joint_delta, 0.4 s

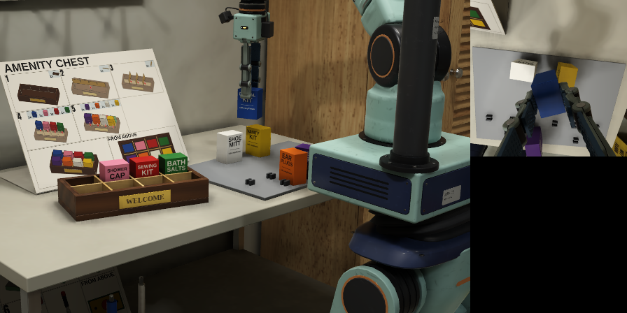R joints 20 46 3 68 -3 65 -42, 618 -196 1045, 1 -1 -100, 42 -91 2, 36. Torso joints 436. Base. Camera -745 1118 1389, 71 -66 -26, -68 -74 2

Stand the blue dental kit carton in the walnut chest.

R430449529591482463501495
